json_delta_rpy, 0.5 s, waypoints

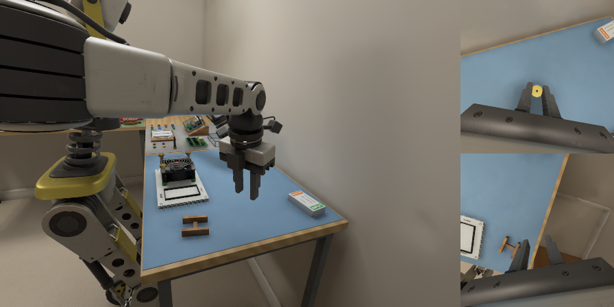R 372 -348 153, 13 8 -99, 52 -85 0, 31. L 524 97 88, 48 -31 -82, -54 -84 0, 19. Base. Camera 190 -723 399, 32 88 -36, 94 -33 5

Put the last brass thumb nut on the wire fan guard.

{"right": {"position": {"x": 0.0, "y": -0.2, "z": -0.4}}, "left": {"position": {"x": -170.2, "y": -93.7, "z": 42.8}, "rotation": {"roll": -0.2, "pitch": -0.6, "yaw": 14.8}, "grip": 0.00}}
